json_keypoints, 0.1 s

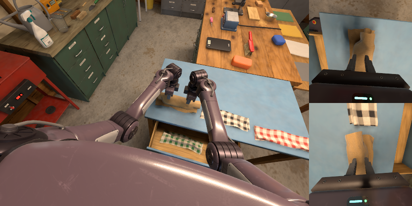R 584 -73 952, 0 0 -100, -100 0 0, 24. L 586 50 953, 0 0 -100, 100 0 0, 25. Base. Camera 123 18 1617, 50 14 -86, 27 -96 0
{"right": {"points": [583.6, -73.5, 1071.5, 605.9, -73.1, 951.6, 561.9, -73.1, 951.5]}, "left": {"points": [585.8, 49.7, 1073.2, 608.6, 49.6, 953.2, 563.5, 49.6, 953.2]}, "base": [0.0, 0.0, 0.000]}

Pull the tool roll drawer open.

{"right": {"points": [565.3, -81.8, 1084.6, 592.8, -81.9, 965.1, 542.9, -81.9, 964.1]}, "left": {"points": [587.2, 54.6, 1084.2, 613.7, 54.6, 964.2, 560.6, 54.6, 964.2]}, "base": [-0.2, 0.0, 0.000]}
